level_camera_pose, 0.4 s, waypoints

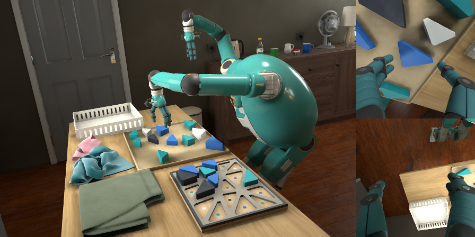R 54 268 1914, 0 100 0, 16 0 -99, 126, tips 0 -75 146, 12 74 147, -12 74 147. L -138 535 1514, 0 100 0, -67 0 75, 93, tips 0 56 146, 12 -54 147, -12 -55 147. Base. Camera 1361, -3 33 94, 100 9 0
R513567728500600500516500401126t500500500i500500500m500500500 L465634629500600500433500575093t500500500i500500500m500500500 B500500500

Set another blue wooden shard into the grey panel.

L465642629500600500434500575094t500501500
